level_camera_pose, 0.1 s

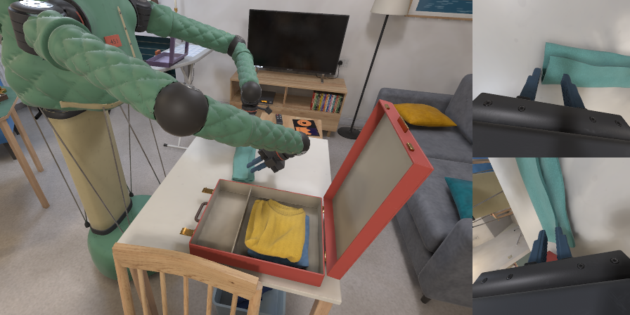R 83 620 836, -74 66 15, 64 76 -14, 16. L 70 603 1036, -2 99 -12, -17 -13 -98, 38. Base. Camera 668, 2 57 82, 100 -3 0
R521655459426566515564576486016 L518651509498599488483487402038 B500500500

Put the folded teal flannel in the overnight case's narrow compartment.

R521655459427567515565575484038
